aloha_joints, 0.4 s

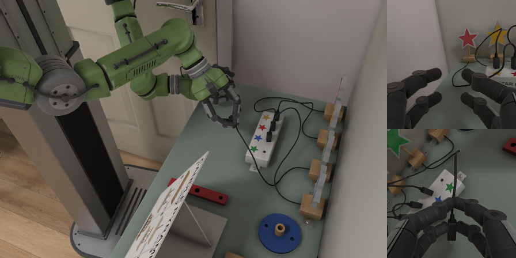R joints -54 -32 63 59 113 97 -5, 423 21 102, 58 -22 -78, -72 -59 -37, 0, tips 18 -2 147, 18 8 148, -18 12 146, -18 -11 146. L joints -55 -38 20 73 56 86 1, 381 182 78, 96 27 -6, 26 -95 -18, 25, tips 19 20 146, 18 -21 146, -18 -21 147, -18 21 147. Torso joints 815. Base. Camera 545 -598 782, -24 62 -75, 96 28 -7
[-0.959, -0.671, 0.342, 1.282, 0.982, 1.503, 0.010, 0.20, 0.019, 0.020, 0.146, 0.018, -0.021, 0.146, -0.018, -0.021, 0.147, -0.018, 0.021, 0.147, -0.945, -0.554, 1.099, 1.030, 1.978, 1.687, -0.086, 0.00, 0.018, -0.002, 0.147, 0.018, 0.008, 0.148, -0.018, 0.012, 0.146, -0.018, -0.011, 0.146, 0.815, 0.000, 0.000, 0.000]

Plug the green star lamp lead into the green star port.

[-0.959, -0.671, 0.342, 1.281, 0.982, 1.503, 0.010, 0.20, 0.019, 0.020, 0.146, 0.018, -0.021, 0.146, -0.018, -0.021, 0.147, -0.018, 0.021, 0.147, -0.966, -0.634, 0.997, 1.087, 1.736, 1.354, -0.033, 0.00, 0.018, 0.026, 0.128, 0.018, -0.032, 0.119, -0.018, -0.025, 0.122, -0.018, 0.026, 0.123, 0.815, 0.000, 0.000, 0.000]
